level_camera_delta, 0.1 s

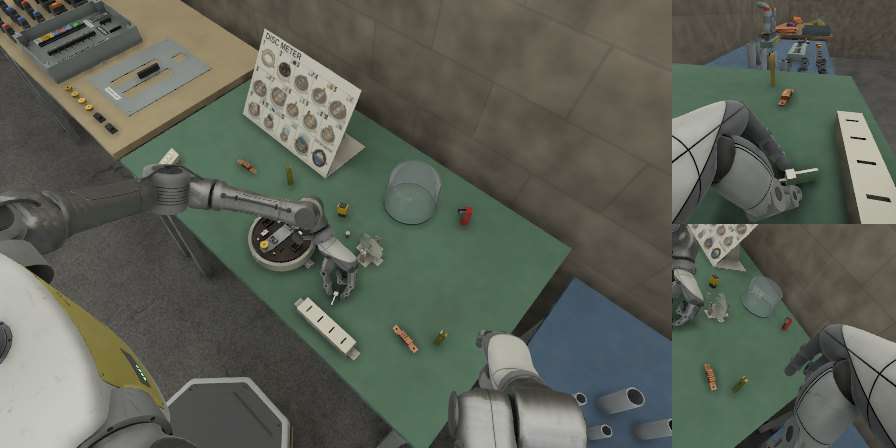R 251 731 169, 0 100 0, 23 0 97, 54, tips 11 2 134, 16 99 135, 7 47 80, -11 43 71. L 7 1027 438, -13 81 -57, -95 5 30, 9, tips 16 -32 134, 17 -69 135, 7 -47 80, -11 -44 71. Base. Camera 1044, 0 84 54, 100 -1 0

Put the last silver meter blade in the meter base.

R500500500500500500501t500500500i500500500m500500500r500500499 L500502500500500500493t501494500i500503501m500500500r500501500 B500500500
